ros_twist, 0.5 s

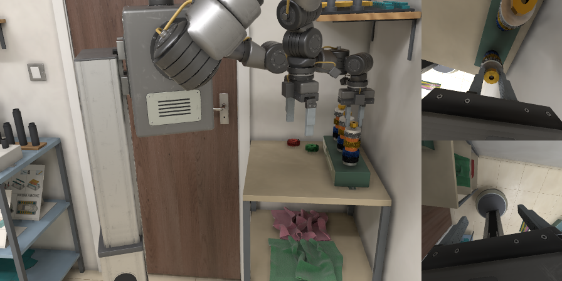R 377 -89 342, 0 0 -100, 0 -100 0, 110. L 711 193 222, 0 0 -100, 97 -24 0, 31. Base. Camera -36 -998 670, 18 92 -35, 98 -20 -4

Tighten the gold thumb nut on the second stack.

right_twist: {linear: {x: 0.000, y: 0.000, z: 0.000}, angular: {x: 0.00, y: 0.00, z: 0.00}}
right_gripper: {position: 0.110}
left_twist: {linear: {x: 0.000, y: 0.000, z: -0.001}, angular: {x: 0.00, y: 0.00, z: -2.01}}
left_gripper: {position: 0.020}
cmd_vel: {linear: {x: 0.000, y: 0.000}, angular: {z: 0.000}}
